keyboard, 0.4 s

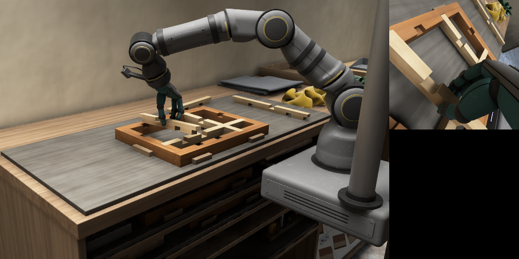R -64 334 1047, -4 99 -15, 70 13 70, 15, tips 14 24 105, 18 52 105, 4 52 105. Base. Camera 415, 1 32 95, 100 -2 0

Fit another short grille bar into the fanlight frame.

> d1 f6 w1 q1 x15
